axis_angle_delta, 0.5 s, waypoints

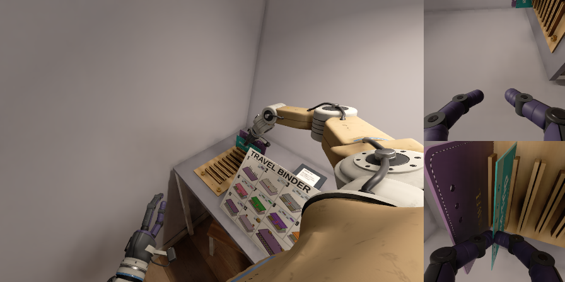R 467 -648 107, 43 -28 -86, 1 95 -31, 0, tips 0 -6 145, 0 6 145. L 370 -106 229, 66 -75 0, 0 0 -100, 25, tips 0 21 146, 0 -21 147. Base. Head -40 39. Camera 80 -58 669, 59 -50 -63, -65 -76 0

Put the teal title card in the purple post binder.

right position: 0.0 0.9 5.7; rotation: 1.00 0.00 0.00 9.5; thumb: 0.0 2.8 -2.0; index: 0.0 -4.0 -3.2
left position: 0.0 0.0 0.0; gripper: 2.5; thumb: 0.0 0.0 -0.1; index: 0.0 -0.1 -0.1
base: 0.0 0.0 0.0
head: 0.1 0.0
